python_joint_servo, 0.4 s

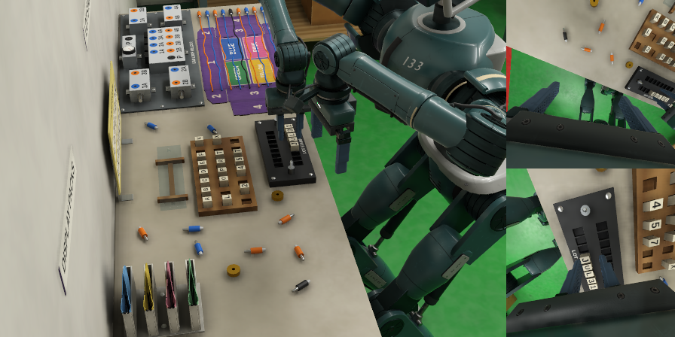R joints 119 33 -116 127 -76 68 7, 330 -104 70, 0 0 -100, 98 -18 0, 32. L joints 129 49 -101 115 -59 97 -115, 360 187 239, 0 0 -100, 0 -100 0, 110. Torso joints 289. Base. Camera 830 1209 1083, -23 -75 -62, -95 31 -2
right.servo_j([2.069, 0.573, -2.033, 2.221, -1.331, 1.194, 0.114])
right.gripper.move(0.032)
left.servo_j([2.258, 0.854, -1.755, 2.002, -1.024, 1.696, -2.000])
left.gripper.move(0.110)
torso.move(0.289)
base.move(0.000, 0.000, 0.000)

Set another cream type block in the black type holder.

right.servo_j([2.026, 0.488, -2.019, 1.926, -1.258, 1.241, -0.096])
